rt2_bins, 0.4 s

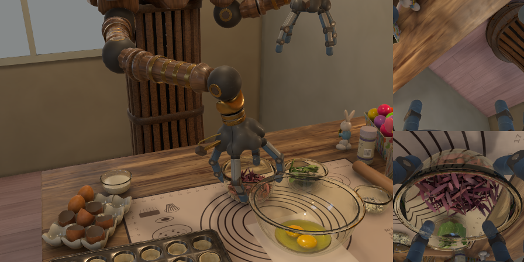R 908 -133 57, 0 27 -96, -71 68 19, 131, tips 0 -77 179, 76 0 179, 0 73 179, -73 0 179. L 633 246 324, 0 0 -100, 0 -100 0, 195, tips 0 110 179, 110 0 179, 0 -110 179, -110 0 179. Camera 1759 -660 614, -84 37 -39, 41 91 -3

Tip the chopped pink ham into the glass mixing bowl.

0 128 128 138 128 128 129 104 128 128 128 128 128 128 128 128 128 128 128 128 128 128 128 128 128 128 0 128 128 128 128 128 128 128 128 128 128 128 128
